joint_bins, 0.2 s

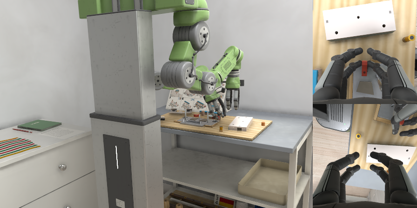R joints 4 -34 94 55 64 -153 46, 442 -226 144, 0 0 -100, 97 25 0, 25, tips 18 -20 147, 18 20 146, -18 20 146, -18 -20 146. L joints -25 6 59 32 53 -102 57, 535 -118 62, 3 -42 -91, -100 -1 -3, 9, tips 18 12 146, 18 -13 146, -18 -13 147, -18 13 147. Torso joints 708. Base. Camera -973 -782 485, 79 58 -21, 58 -81 -5

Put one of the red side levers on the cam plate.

128 128 128 128 128 128 128 50 128 128 128 128 128 128 128 128 128 128 128 128 130 128 126 128 131 130 123 18 128 128 128 128 128 128 128 128 128 128 127 127 128 128 128 128
